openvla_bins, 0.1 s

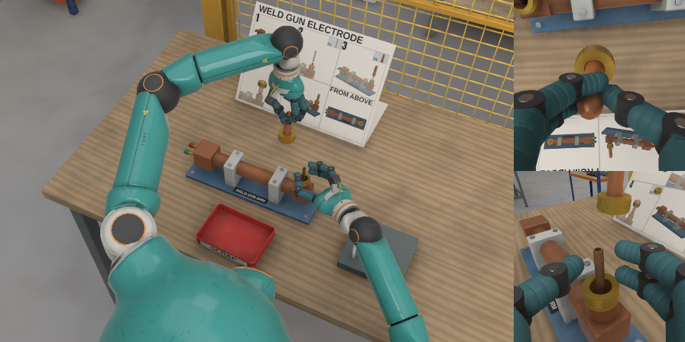R 121 6 1520, -51 -56 66, 86 -42 30, 24, tips 0 -21 146, 12 20 147, -12 20 147. L 71 -135 1532, 3 62 78, -82 -44 37, 2, tips 0 9 144, 12 -1 143, -12 -19 148. Base. Camera 1356, -3 -61 -79

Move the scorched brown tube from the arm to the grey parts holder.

128 128 128 128 128 128 48 128 128 128 128 128 128 128 128 128 128 128 128 128 128 128 0 128 128 128 128 128 128 128 128 128 128 128 128
